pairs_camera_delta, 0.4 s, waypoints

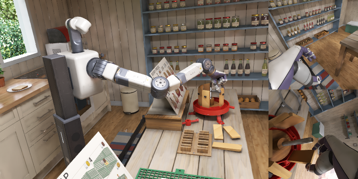R 545 -3 1459, 42 91 4, 64 -32 70, 28, tips 15 17 125, 15 76 126, 6 45 63, -10 43 56, -22 42 51. L -175 -156 2067, 55 83 7, -58 44 -69, 53, tips 15 -13 124, 24 -81 126, 7 -81 125, -10 -40 66, -21 -39 60. Base. Camera 744, -11 -94 -34

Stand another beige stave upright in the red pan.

R: position x=+0 y=-1 z=+0 grip=+3 thumb thumb_x=+0 thumb_y=-2 thumb_z=+0 index index_x=+0 index_y=+3 index_z=+0 middle middle_x=+0 middle_y=-2 middle_z=+6 ring ring_x=+0 ring_y=-1 ring_z=+4 little little_x=+1 little_y=-2 little_z=+3 | L: position x=+0 y=+0 z=+0 grip=+1 thumb thumb_x=-1 thumb_y=+0 thumb_z=+0 index index_x=+0 index_y=+0 index_z=+0 middle middle_x=+0 middle_y=+0 middle_z=+0 ring ring_x=+0 ring_y=+0 ring_z=-1 little little_x=+0 little_y=+0 little_z=+0 | base forward=+0 left=+0 turn_left=+0.0
